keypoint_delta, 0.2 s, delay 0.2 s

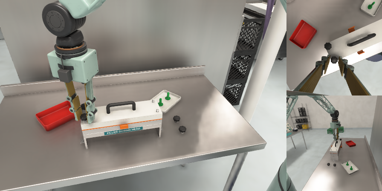R -205 493 587, 0 100 0, 95 0 -32, 38. Base. Camera 1505, 1 57 82, 100 -1 0

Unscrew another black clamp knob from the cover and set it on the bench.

R500500500522500529477500470 B500500500
